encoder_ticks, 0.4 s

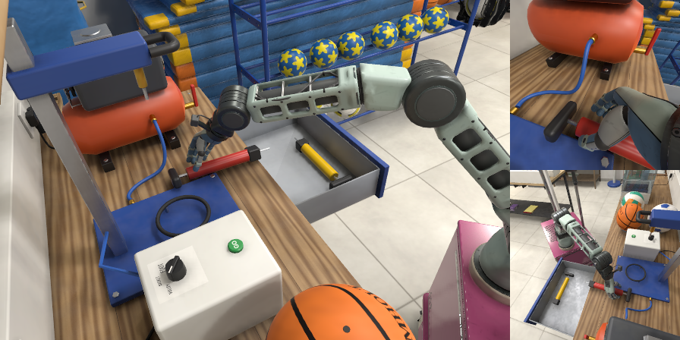R joints 1 37 12 65 -18 42 78, 1113 31 950, 27 52 -81, 66 -72 -24, 45, tips 13 12 105, 18 69 106, 3 69 105, -10 70 102, -23 72 92. Camera 670 673 1576, 29 -69 -66, -94 -32 -8
2055,2471,2182,2791,1843,2521,2940,45,13,12,105,18,69,106,3,69,105,-10,70,102,-23,72,92

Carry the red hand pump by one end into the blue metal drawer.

2052,2489,2193,2791,1818,2509,2963,47,13,9,105,18,69,106,3,69,105,-10,70,102,-23,72,92
